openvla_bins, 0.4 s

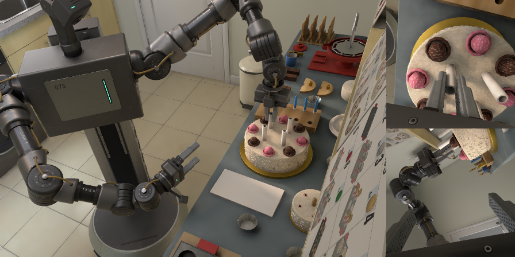R 7 83 1109, 71 -62 32, 2 47 88, 110. L 277 -40 1188, 11 75 66, 88 24 -41, 15. Base. Camera 1758, -10 -74 -66

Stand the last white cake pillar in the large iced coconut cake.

128 128 128 128 128 128 255 128 129 128 128 128 129 1 128 128 128
